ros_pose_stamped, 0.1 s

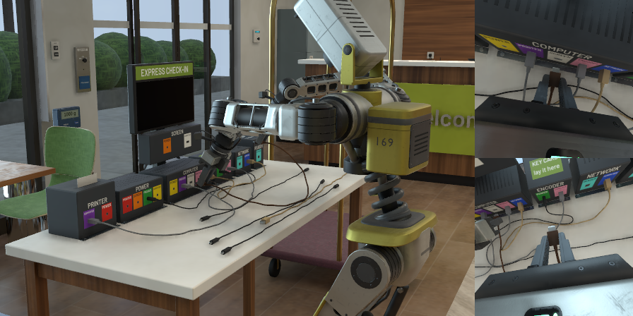R 529 -246 170, 50 7 -87, 14 -99 0, 20. L 610 -24 53, 49 7 -87, 14 -99 0, 20. Base. Camera -657 1470 523, 59 -78 -20, -80 -60 0
right_pose: {position: {x: 0.5288, y: -0.2456, z: 0.1704}, orientation: {x: -0.964, y: -0.066, z: -0.259, w: 0.017}}
right_gripper: {position: 0.0198}
left_pose: {position: {x: 0.6099, y: -0.0241, z: 0.0531}, orientation: {x: -0.964, y: -0.067, z: -0.256, w: 0.019}}
left_gripper: {position: 0.0198}
base: {forward: 0.0000, left: 0.0000, turn_left: 0.000}

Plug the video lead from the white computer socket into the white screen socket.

right_pose: {position: {x: 0.5291, y: -0.2458, z: 0.1704}, orientation: {x: -0.964, y: -0.066, z: -0.259, w: 0.017}}
right_gripper: {position: 0.0000}
left_pose: {position: {x: 0.6227, y: -0.0219, z: 0.0531}, orientation: {x: -0.964, y: -0.068, z: -0.255, w: 0.019}}
left_gripper: {position: 0.0000}
